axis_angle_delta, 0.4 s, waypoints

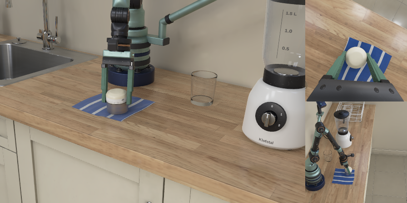R 273 149 41, 21 11 -97, 35 -94 -3, 61. Camera 1082 771 436, -79 -49 -36, -54 84 4

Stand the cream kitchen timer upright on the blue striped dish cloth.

position: -0.1 -0.1 -0.1; rotation: -0.54 0.80 0.26 0.3; gripper: 8.0
